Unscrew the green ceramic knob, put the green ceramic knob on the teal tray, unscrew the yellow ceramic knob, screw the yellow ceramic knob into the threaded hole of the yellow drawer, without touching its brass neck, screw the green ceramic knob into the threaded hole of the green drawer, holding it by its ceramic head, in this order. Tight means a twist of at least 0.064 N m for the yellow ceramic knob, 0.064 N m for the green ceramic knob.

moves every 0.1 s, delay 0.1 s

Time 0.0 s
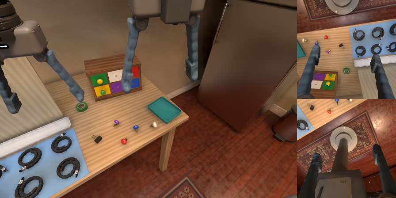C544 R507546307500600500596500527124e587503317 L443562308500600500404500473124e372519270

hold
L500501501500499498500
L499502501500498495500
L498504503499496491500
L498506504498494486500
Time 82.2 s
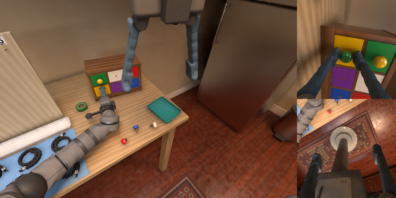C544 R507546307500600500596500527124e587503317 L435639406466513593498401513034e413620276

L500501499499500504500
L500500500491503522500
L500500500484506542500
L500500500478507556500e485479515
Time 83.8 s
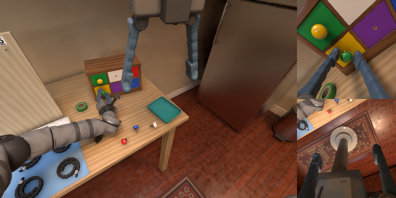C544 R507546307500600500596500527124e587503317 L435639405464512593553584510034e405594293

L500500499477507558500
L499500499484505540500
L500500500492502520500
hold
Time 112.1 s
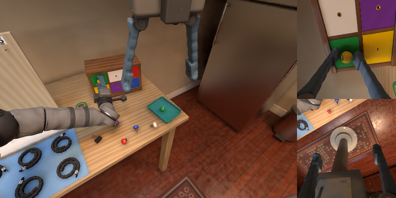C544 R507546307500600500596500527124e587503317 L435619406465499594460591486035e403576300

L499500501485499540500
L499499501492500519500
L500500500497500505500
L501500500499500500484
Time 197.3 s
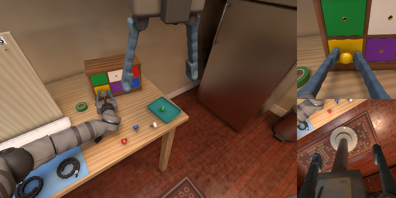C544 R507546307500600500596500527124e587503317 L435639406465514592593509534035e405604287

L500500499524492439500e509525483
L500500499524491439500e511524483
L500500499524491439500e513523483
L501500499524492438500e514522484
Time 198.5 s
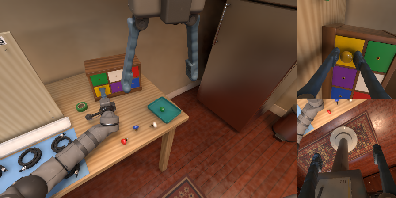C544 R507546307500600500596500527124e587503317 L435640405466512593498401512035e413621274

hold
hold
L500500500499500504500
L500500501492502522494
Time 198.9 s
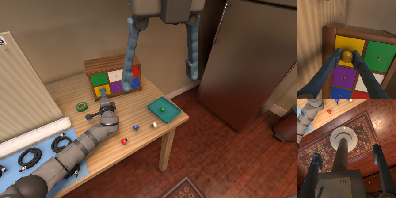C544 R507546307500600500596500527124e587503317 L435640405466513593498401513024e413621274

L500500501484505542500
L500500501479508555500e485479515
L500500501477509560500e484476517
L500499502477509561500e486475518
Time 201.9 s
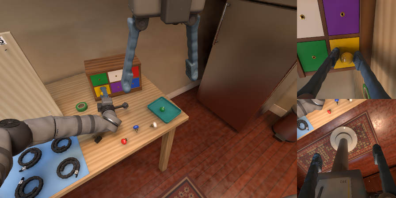C544 R507546307500600500596500527124e587503317 L435639406464512593483597481035e408585299

L500500499517495457500
L500501499522493442500
L500501499524492439500
L500500499524492439500e497525485
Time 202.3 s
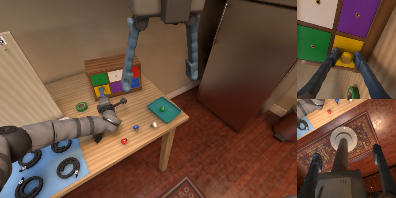C544 R507546307500600500596500527124e587503317 L435639406464512592525597497035e406591295

L500500499524492439500
L500500499524492439500
L500501499524492438500
L500500499524492439500
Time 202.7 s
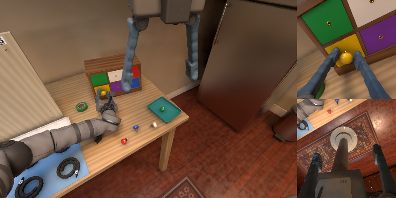C544 R507546307500600500596500527124e587503317 L435639406464513592583549525035e405600289

L500500499524492439500e504523484
L500500499524492439500e506522484
L500500499524492439500e508522484
L500500499524492439500e510524483
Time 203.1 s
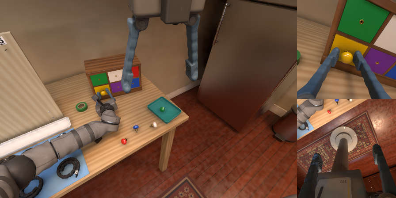C544 R507546307500600500596500527124e587503317 L435640406465514593583459537035e407611282

L501500499524492439500e513523483
L501500499524492438500e515523483
L501500499523492442500e515521485
L500500499516494460500
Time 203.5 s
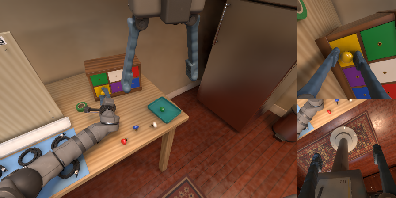C544 R507546307500600500596500527124e587503317 L435640405466513593524405522035e412619276

hold
hold
L499500500500500500484
L500500500500500500500
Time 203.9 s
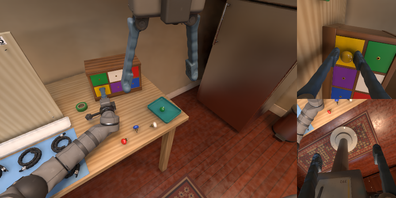C544 R507546307500600500596500527124e587503317 L435640405465513593498401513035e413621275

hold
hold
hold
hold
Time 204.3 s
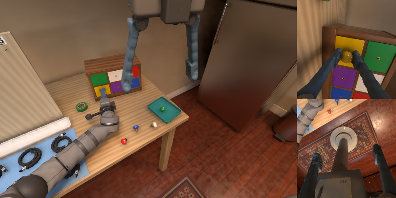C544 R507546307500600500596500527124e587503317 L435640405465512593498401513024e414621275

L500500500499501504493
L500500501492503521504
L500500501484506542500
L500500501478507555500
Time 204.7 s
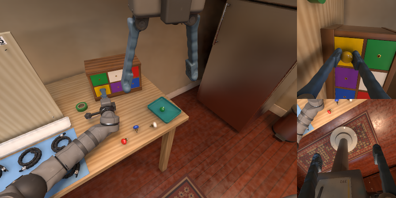C544 R507546307500600500596500527124e587503317 L435640405465513593521404521024e412619276

L500500502477508560500e485476517
L500500502477509561500e486475519
L500500502477509562500e488474518
L500500502476509562500e491475518
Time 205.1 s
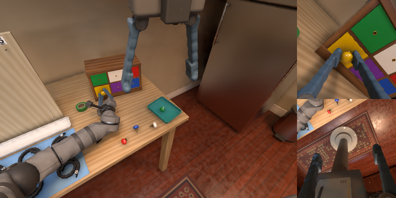C544 R507546307500600500596500526124e587503317 L435639406465513593575445536023e408613281

L500500502476508562500e493475518
L500500502476509562500e494474517
L500501501476509562500e496474517
L500501501476509561500e498473517
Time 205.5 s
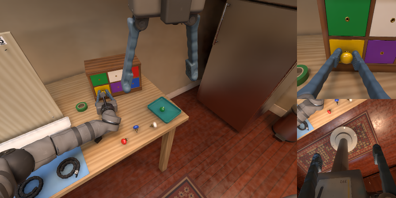C544 R507546307500600500596500527124e587503317 L435639406464513592591525532023e406604287

L499501501476508561500
L499501501476509561500
L499500501476509561500
L499500501476508561500
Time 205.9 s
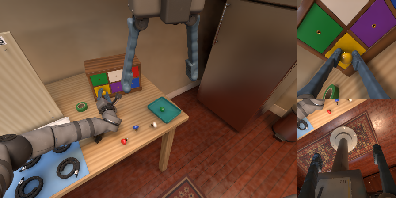C544 R507546307500600500596500527124e587503317 L435639406464512593539592503022e406593294

L499500501478507558500e507473516
L499500500484505541500
L499499500491503522512
hold
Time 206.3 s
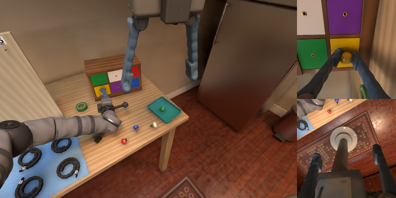C544 R507546307500600500596500527124e587503317 L435640406464512592484597481022e408585299

hold
hold
hold
hold
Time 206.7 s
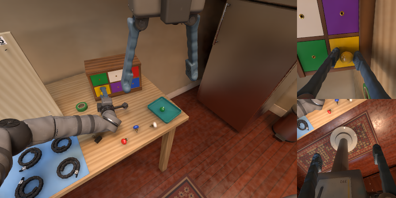C544 R507546307500600500596500527124e587503317 L435639406464512592482596481034e408585299

L500500500502500496500
L500500500508497478500
L501501500516495458500
L501501499521493444500
L501500499524492440500
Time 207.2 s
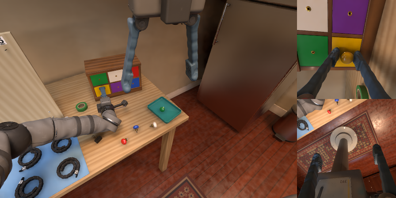C544 R507546307500600500596500526124e587503317 L435639406464513592515599493034e406590295

L500500499524492439500e496525484
L500500499524492439500e498524485
L500500499524492439500e499524484
L500500499524492438500e501526483
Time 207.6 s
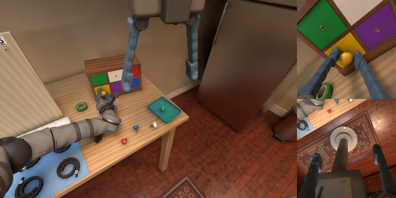C544 R507546307500600500596500527124e587503317 L435639406464513592573566519034e405597291

L500500499524492439500e503526483
L500500499524492439500e505525483
L500500499524492439500e507525483
L500500499524492438500e509524483
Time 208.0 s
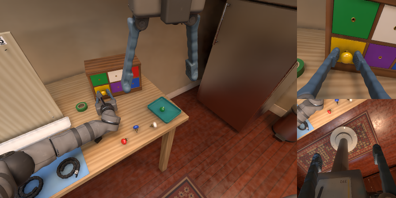C544 R507546307500600500596500527124e587503317 L435639406465514593592489537034e406606285

L500500499524492439500e511524483
L500500499524492439500e513523483
L501500499524492439500e515523484
L500500499523492442500e515520485
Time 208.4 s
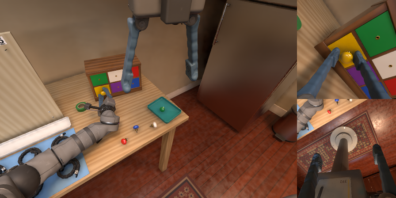C544 R507546307500600500596500527124e587503317 L435639406466513593542414528034e410617277

L500500499516494460500
hold
L500500500502499495500
L500500500500500499485
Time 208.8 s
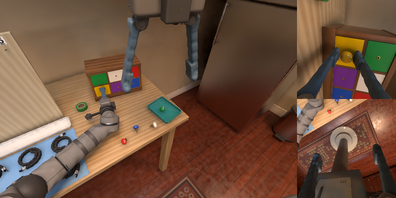C544 R507546307500600500596500527124e587503317 L435640405465513593499401513034e413621275

L500500500
hold
hold
hold
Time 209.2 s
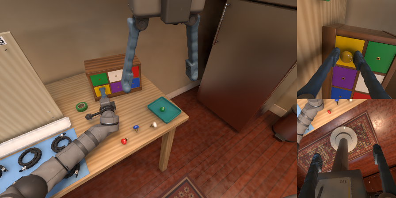C544 R507546307500600500596500527124e587503317 L435640405466513593497401513034e413621275

hold
L500500500499501504500
L500500501492503522493
L500500501484506542504
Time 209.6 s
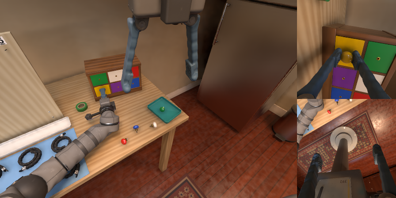C544 R507546307500600500596500527124e587503317 L435640405466513593499401513024e413621275

L500500501479507555500
L500500501477508560500e486477517
L500500502477509562500e487475518
L500500502476509562500e488474518
